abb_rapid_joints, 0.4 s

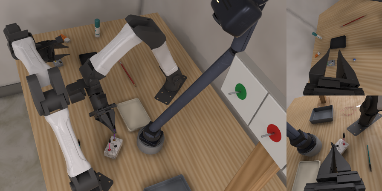R joints 57 28 104 55 34 82, 111 79 90, -73 40 -56, 48 88 0, 2. L joints 27 49 46 62 36 67, 438 -75 175, -17 -82 -55, -54 54 -64, 26. Camera -208 590 999, 26 -59 -76, -86 -50 9
T_ROB_R: MoveAbsJ [56.7,27.7,103.6,55.4,34.2,81.9], vmax, fine, tool0;
T_ROB_R: g_MoveTo 1.9;
T_ROB_L: MoveAbsJ [27.2,49.4,46.0,62.3,36.3,66.7], vmax, fine, tool0;
T_ROB_L: g_MoveTo 25.8;

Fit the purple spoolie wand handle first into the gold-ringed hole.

T_ROB_R: MoveAbsJ [56.7,27.8,103.8,55.0,34.2,82.0], vmax, fine, tool0;
T_ROB_R: g_MoveTo 0.0;
T_ROB_L: g_MoveTo 25.5;
